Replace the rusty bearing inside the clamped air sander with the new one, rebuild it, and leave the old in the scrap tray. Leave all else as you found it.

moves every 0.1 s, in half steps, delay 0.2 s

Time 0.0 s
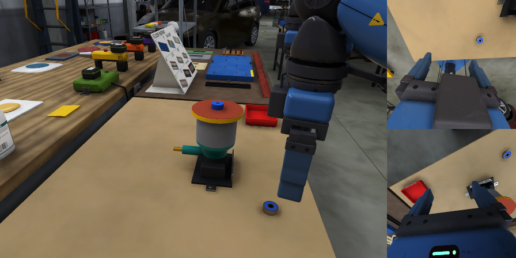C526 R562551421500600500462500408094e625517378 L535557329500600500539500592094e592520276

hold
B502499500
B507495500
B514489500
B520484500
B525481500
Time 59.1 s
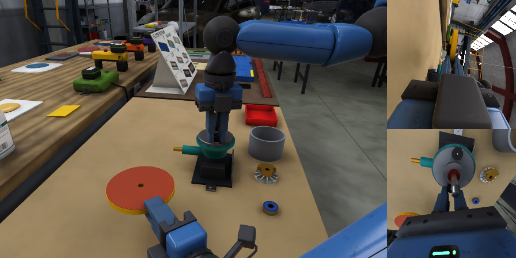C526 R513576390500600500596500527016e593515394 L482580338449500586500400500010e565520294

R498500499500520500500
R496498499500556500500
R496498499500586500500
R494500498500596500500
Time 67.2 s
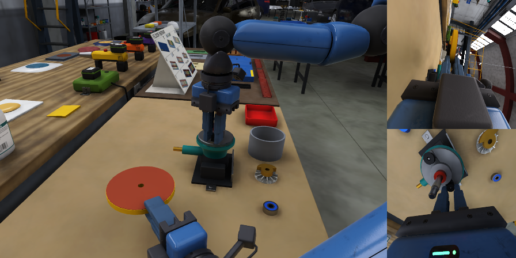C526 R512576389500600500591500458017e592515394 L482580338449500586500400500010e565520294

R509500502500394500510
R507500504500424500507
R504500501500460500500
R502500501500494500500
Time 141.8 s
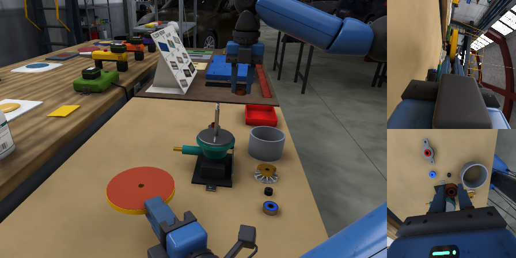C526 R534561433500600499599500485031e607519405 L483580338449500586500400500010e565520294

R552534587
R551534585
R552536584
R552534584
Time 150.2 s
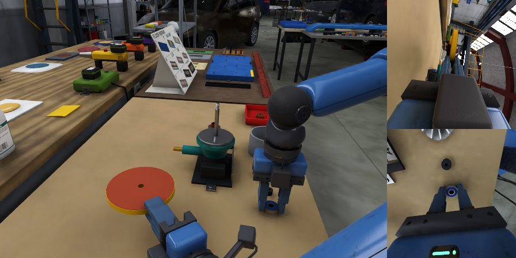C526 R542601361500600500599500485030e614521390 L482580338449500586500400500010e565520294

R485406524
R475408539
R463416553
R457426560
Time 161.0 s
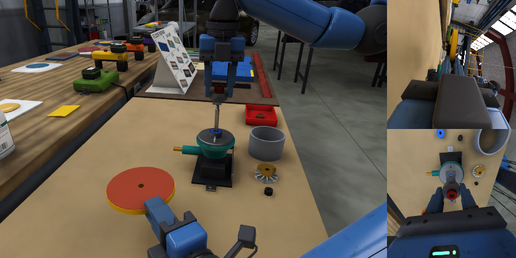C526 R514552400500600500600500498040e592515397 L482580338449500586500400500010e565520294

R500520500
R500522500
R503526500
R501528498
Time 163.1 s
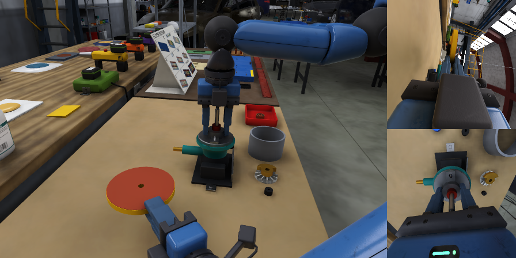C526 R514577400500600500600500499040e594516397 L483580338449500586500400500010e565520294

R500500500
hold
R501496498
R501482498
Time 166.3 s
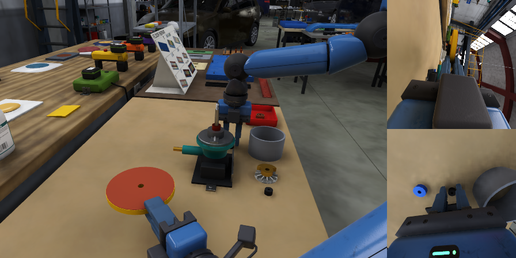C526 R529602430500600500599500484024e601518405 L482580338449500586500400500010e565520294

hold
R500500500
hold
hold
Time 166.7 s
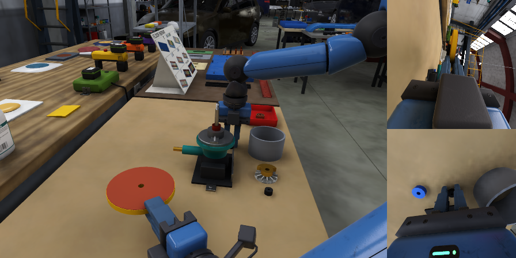C526 R529603430500600500599500484017e601517405 L483580338449500586500400500010e565520294

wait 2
R501482498
R501460498
R500432500
R500412497500498500500
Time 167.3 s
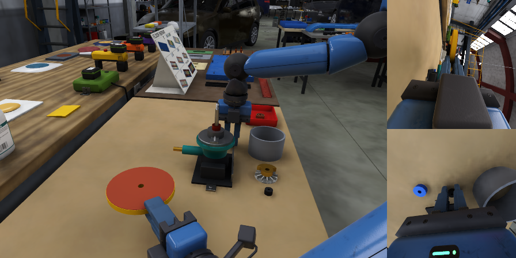C526 R529600430500600500599500485016e601518405 L482580338449500586500400500010e565520294

R497406492500488500500
R492412485500478500500
R486430480500460497500
R480448475500444497500
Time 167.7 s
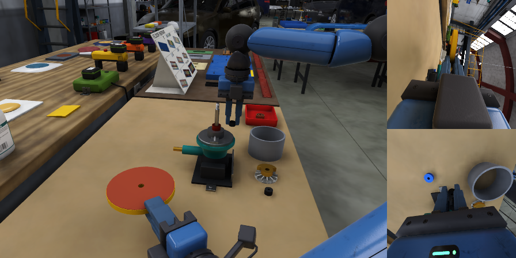C526 R528581428499600500600501491016e605519404 L483580338449500586500400500010e565520294

R476462469500440500500
R471474463500444500500
R463488450500464500500
R458500441
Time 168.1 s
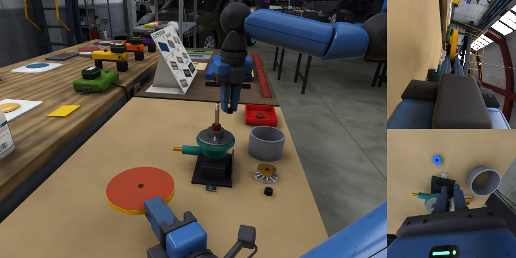C526 R524570422500600500595500531016e602518403 L482580338449500586500400500010e565520294

R463506450
R475508465499500502500
R489504482
hold
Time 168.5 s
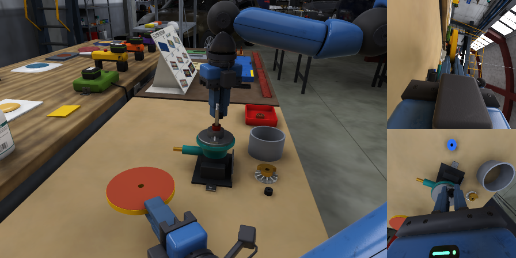C526 R516570411500600501591500541016e595516401 L482580338449500586500400500010e565520294

hold
hold
hold
R500508500
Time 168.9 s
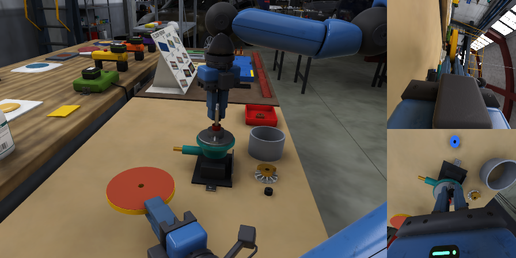C526 R515571410500600500591500541016e594516400 L483580338449500586500400500010e565520294

R502514501
R502514501
R500512500
R500510500
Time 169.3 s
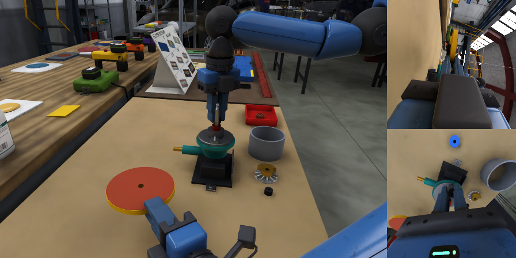C526 R515573410500600500591500541016e594516400 L482580338449500586500400500010e565520294

R500508500
R501508498
R500508500
R502506501
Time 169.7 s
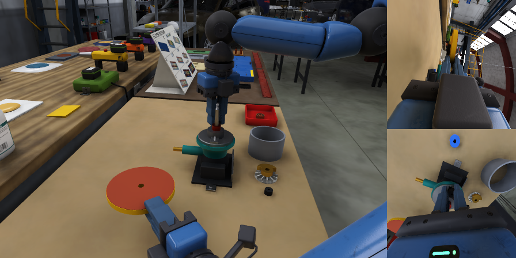C526 R515575410500600500591500541016e594516400 L482580338449500586500400500010e565520294

hold
hold
R500502500500508500500
R503502500500522500500
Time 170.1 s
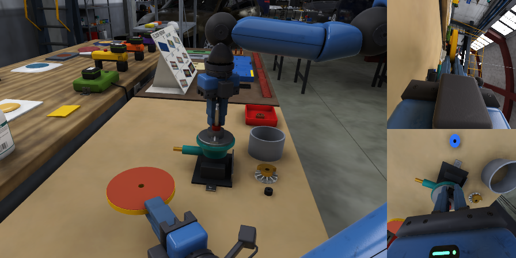C526 R515576410500600500591500541016e594516400 L483580338449500586500400500010e565520294

R503502500500548500500
R504502501500574500500
R506502500500584500500
R506502500500586500500
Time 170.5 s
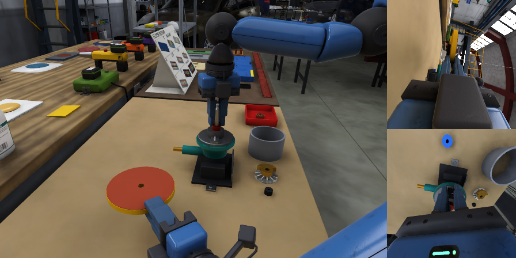C526 R515576410500600500599500515016e594516400 L483580338449500586500400500010e565520294

R505502497500588500500
R505502497500582500510
R504502498500558500508
R501502498500532500500
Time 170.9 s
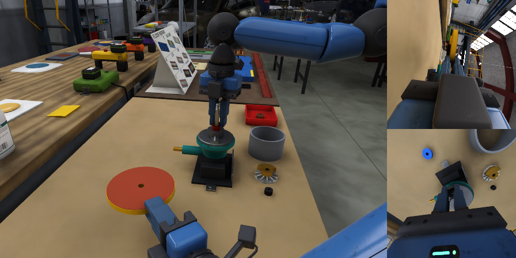C526 R516576410500600500588500452016e596516400 L483580338449500586500400500010e565520294

R500502500500504500500
R500500500500480500500
R497500503500446500500
R496500505500416500500
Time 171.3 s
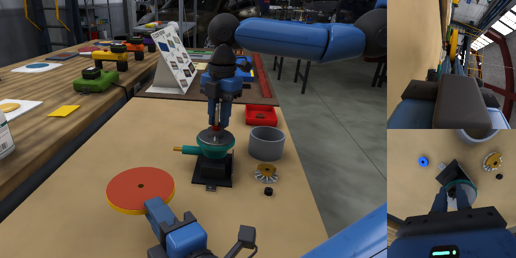C526 R516576410500600500579500438024e596516400 L482580338449500586500400500010e565520294

R496498505500404500500
R495498503500400500500
R492500501500400500500
R493500499500406500488
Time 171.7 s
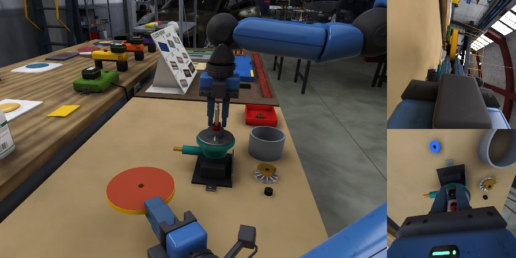C526 R516576411500600500600500496024e595516400 L482580338449500586500400500010e565520294

R496500499500434500500
R498498499500466500500
R500498500500496500500
R502498501500524500500
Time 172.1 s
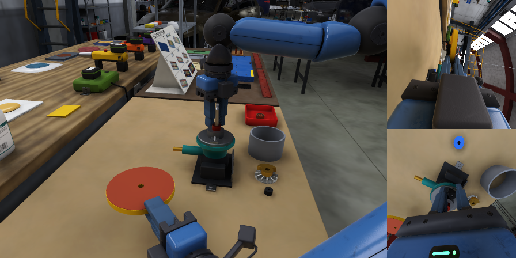C526 R514576410500600500585500552023e593515400 L482580338449500586500400500010e565520294

R506498502500562500500
R509498502500596500494
R510498501500608500500
R510498498500610500500
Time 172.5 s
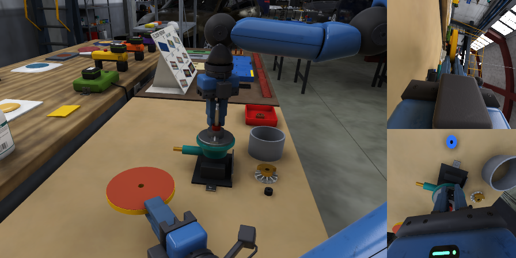C526 R515576411500600500597500524018e594515400 L482580338449500586500400500010e565520294

R508498497500612500500
R510498495500606500510
R505498497500576500506
R503498497500540500500
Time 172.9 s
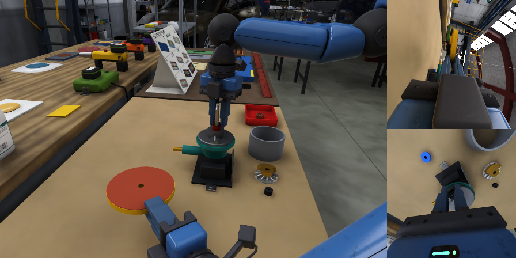C526 R517576410500600500582500443018e596516400 L483580338449500586500400500010e565520294

R501498498500506500500
R499498502500478500500
R496500505500438500500
R493500505500404500500
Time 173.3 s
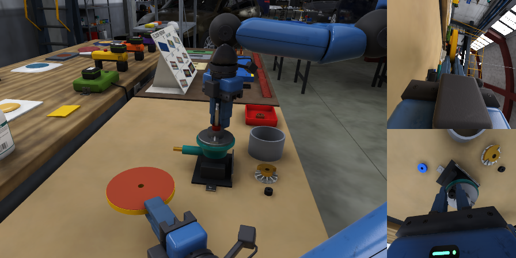C526 R517576410500600500567500426024e597517400 L482580338449500586500400500010e565520294

R492500503500392500500
R492500501500388500500
R493500499500388500500
R493498499500394500488
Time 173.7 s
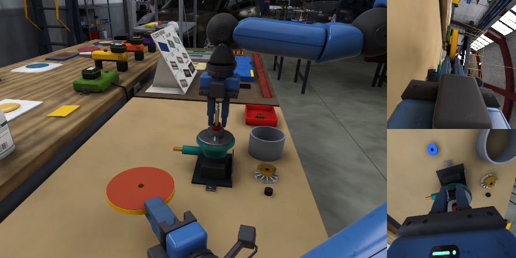C526 R516576411500600500599500488024e595516400 L482580338449500586500400500010e565520294

R494498498500424500500
R497498497500460500500
R500500500500494500500
R502500501500524500500
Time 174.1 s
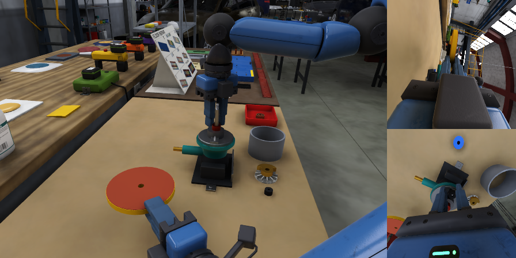C526 R514576410500600500585500552021e593515400 L482580338449500586500400500010e565520294

R506500502500562500500
R509500502500596500500
R510500501500610500500
R510500498500612500500
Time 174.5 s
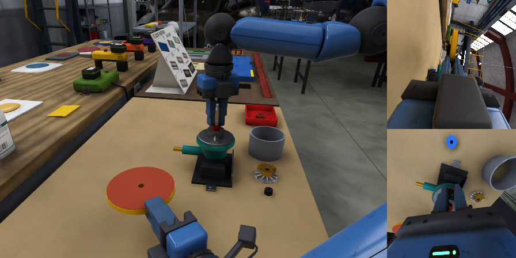C526 R515576411500600500597500524018e594515400 L483580338449500586500400500010e565520294

R508500497500610500500
R508500497500604500510
R505500497500576500506
R503500497500542500500
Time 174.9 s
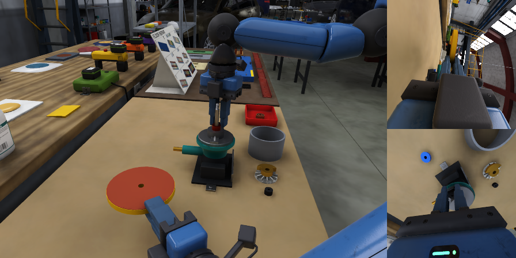C526 R517576410500600500582500443018e596516400 L483580338449500586500400500010e565520294

R501500498500506500500
R499498502500476500500
R496498505500438500500
R493500505500404500500
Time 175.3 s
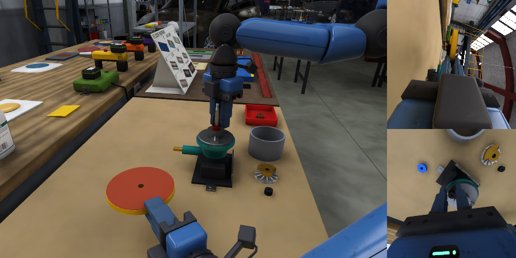C526 R517576410500600500567500426024e597517400 L482580338449500586500400500010e565520294

R492500503500390500500
R492498501502390501500
R492498501502388501500
R493500499500394500488
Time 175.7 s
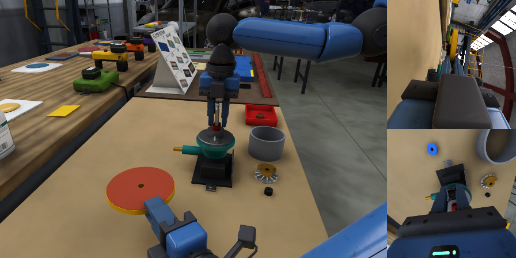C526 R516576411500600500599500488024e595516400 L482580338449500586500400500010e565520294

R494500498500424500500
R497498497500458500500
R498498499500482500500
hold
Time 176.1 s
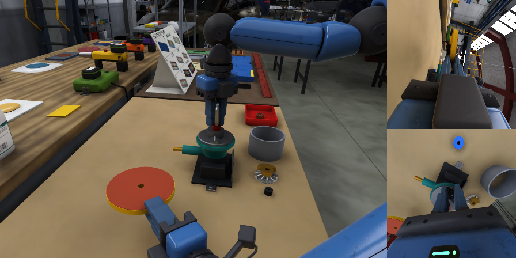C526 R514576411500600500585500552017e593515400 L482580338449500586500400500010e565520294

hold
hold
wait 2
R503498500500512500500
R503498500500530500500
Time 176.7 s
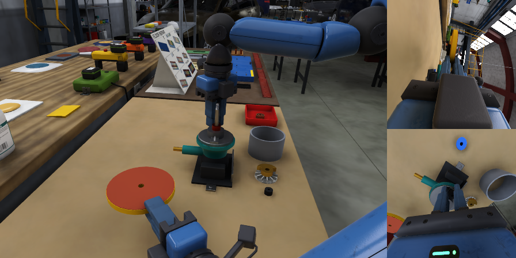C526 R514576411500600500583500556017e593515400 L482580338449500586500400500010e565520294

R506498502500564500500
R509498502500596500500
R510498501500608500500
R510498498500610500500
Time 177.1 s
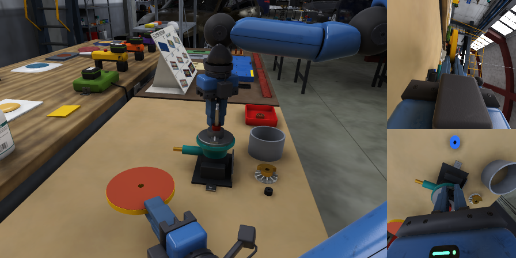C526 R515576411500600500595500533017e594515400 L482580338449500586500400500010e565520294

R510498495500612500500
R508498494500606500510
R505498494500576500507
R503498497499540502500
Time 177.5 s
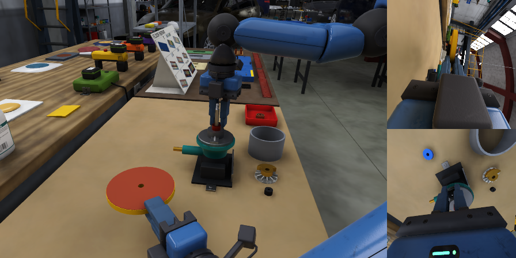C526 R517576411500600500587500451017e596516400 L482580338449500586500400500010e565520294

R501498498499506502500
R499498502500478500500
R496498502500438500500
R493500505500404500500
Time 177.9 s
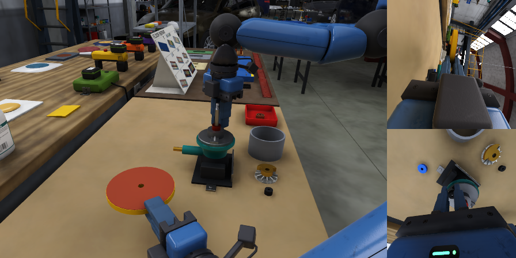C526 R517576410500600500565500424019e597517400 L482580338449500586500400500010e565520294

R493500505500390500500
R492500503500388500500
R492500501500388500500
R491500498500394500488
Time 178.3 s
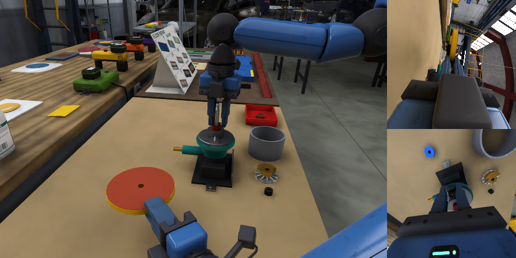C526 R516576411500600500597500478024e595516400 L482580338449500586500400500010e565520294

R495498496500424500500
R497498497500460500500
R500500500500494500500
R502500501500522500500
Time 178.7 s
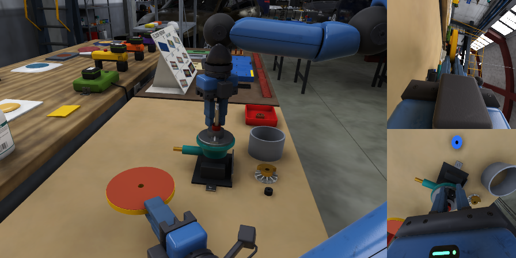C526 R514576411500600500587500549024e593515400 L482580338449500586500400500010e565520294

R506500502502562501500
R509500502502596501500
R510500501500610500500
R510500498500612500500
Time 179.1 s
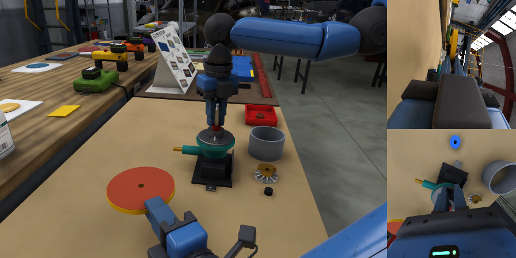C526 R515576411500600500594500533017e594515400 L483580338449500586500400500010e565520294

R508500497500612500500
R510500495500606500510
R505500497500576500507
R503500497500540500500
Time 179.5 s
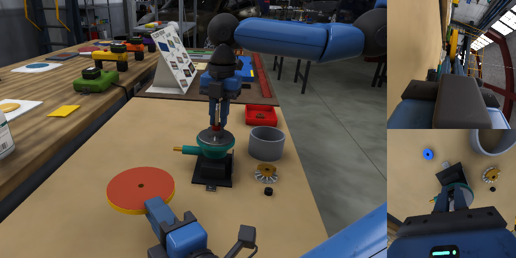C526 R517576411500600500587500451017e596516400 L483580338449500586500400500010e565520294

R501500498500506500500
R499498502500476500500
R496498505500438500500
R493500505500404500500
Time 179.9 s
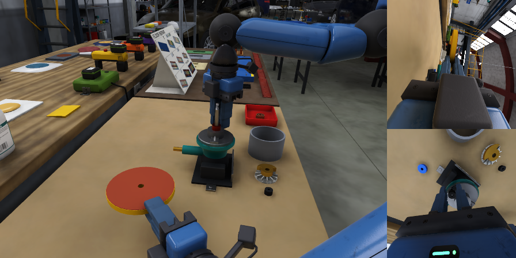C526 R517576410500600500565500424024e597517400 L482580338449500586500400500010e565520294

R492500503500392500500
R490498502500390500500
R490498499500388500500
R491500498500394500488
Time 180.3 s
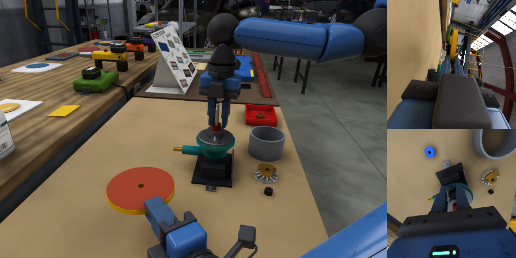C526 R516576411500600500597500477024e595516400 L482580338449500586500400500010e565520294

R495500496500424500500
R498498499500460500500
R500498500500492500500
R502498501500522500500
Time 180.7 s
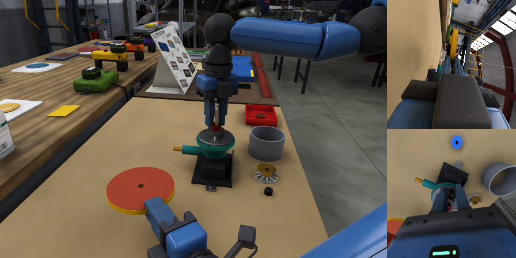C526 R514576410500600500587500549019e593515400 L482580338449500586500400500010e565520294

R506498502500564500500
R509498502500596500500
R510498501500610500500
R510498498500612500500
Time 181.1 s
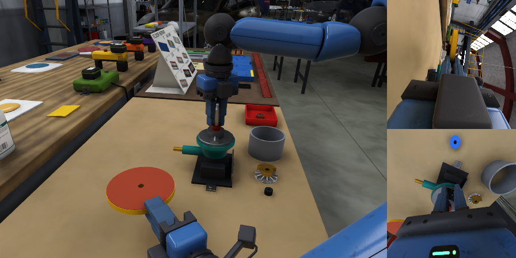C526 R515576411500600500594500533017e594515400 L482580338449500586500400500010e565520294

R508498497500612500500
R508498497500606500510
R505498497500576500507
R504498498500540500500
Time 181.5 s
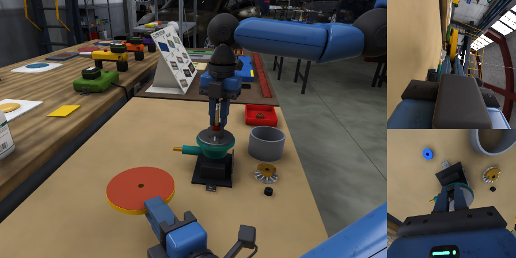C526 R517576410500600500587500451017e596516400 L482580338449500586500400500010e565520294

R501498498500506500500
R500500500500476500500
R496500505500438500500
R493500505500404500500
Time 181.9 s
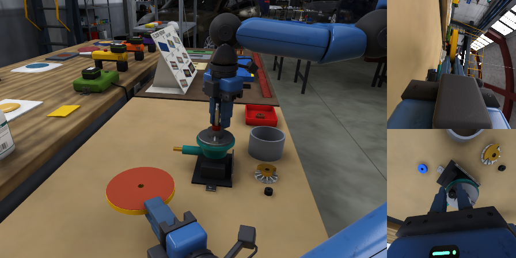C526 R517576410500600500565500424024e597517400 L482580338449500586500400500010e565520294

R492500503500390500500
R492500501500388500500
R492498501500388500500
R493498499500394500488
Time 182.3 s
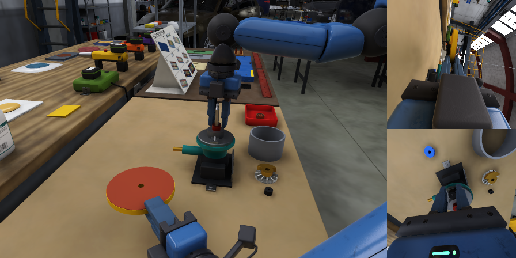C526 R516576411500600500598500478024e595516400 L482580338449500586500400500010e565520294

R494500498500424500500
R497500497500458500500
R498498499500482500500
hold
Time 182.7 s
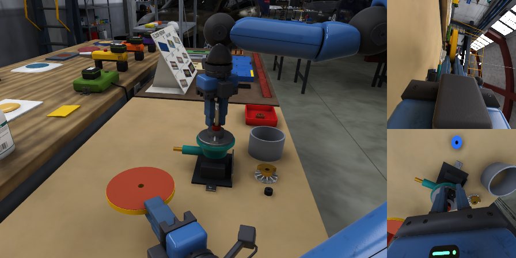C526 R514576411500600500587500550023e593515400 L482580338449500586500400500010e565520294

hold
R500498500500502500494
hold
hold
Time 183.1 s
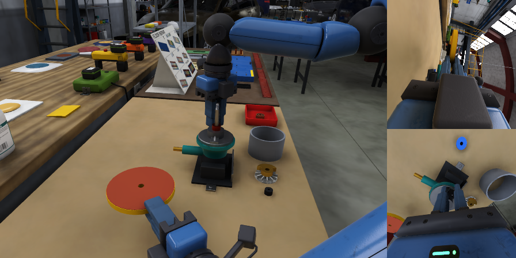C526 R514576410500600500583500556017e593515400 L482580338449500586500400500010e565520294

R502498501500512500500
R503498500500528500500
R506498502500562500500
R509498502500596500500
